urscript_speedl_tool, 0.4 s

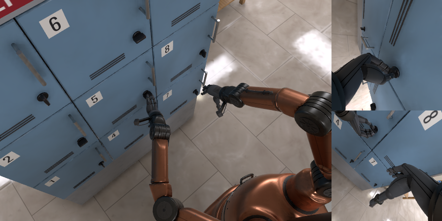R 187 1096 546, 0 100 0, -64 0 77, 81, tips 13 -10 103, 18 89 104, 3 90 105, -11 90 102. L -91 1140 586, -23 -18 96, 3 -98 -18, 5, tips 12 -30 104, 14 -48 105, 3 -49 104, -11 -47 102. Camera 2059, -1 91 41, 100 1 0

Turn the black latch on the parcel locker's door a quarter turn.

speedl(in_tool([0.000, 0.000, 0.000, 0.00, 0.00, 0.00]), a=5) # right
rq_move(0) # right
set_thumb([0.000, 0.000, 0.000]) # right
set_index([0.000, 0.000, 0.000]) # right
set_middle([0.000, 0.000, 0.000]) # right
set_ring([0.000, 0.000, 0.000]) # right
speedl(in_tool([0.000, -0.002, 0.002, -0.18, 0.05, -0.35]), a=5) # left
rq_move(255) # left
set_thumb([-0.001, -0.003, -0.003]) # left
set_index([0.000, 0.000, 0.000]) # left
set_middle([0.000, 0.000, 0.000]) # left
set_ring([0.000, -0.006, 0.003]) # left
